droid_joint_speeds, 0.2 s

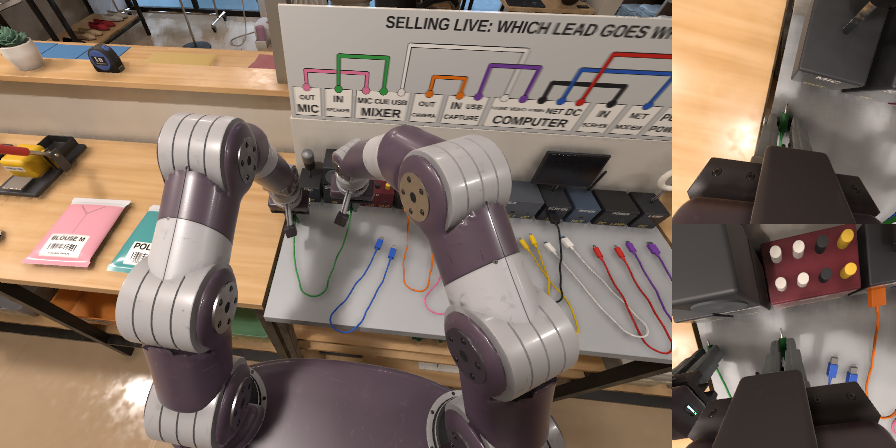R joints -28 30 14 85 -17 34 40, 532 25 75, 34 0 -94, 1 -100 0, 10. L joints -2 26 22 97 -7 15 12, 531 177 17, 34 2 -94, 5 -100 0, 20. Torso joints 644. Base. Camera 18 9 653, 61 7 -79, 11 -99 0

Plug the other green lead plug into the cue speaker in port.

[0.00, 0.00, 0.00, 0.00, 0.00, 0.00, 0.00, 1.00, -0.01, 0.01, 0.00, -0.01, 0.01, 0.01, 0.00, 1.00, 0.000, 0.000, 0.000, 0.00]
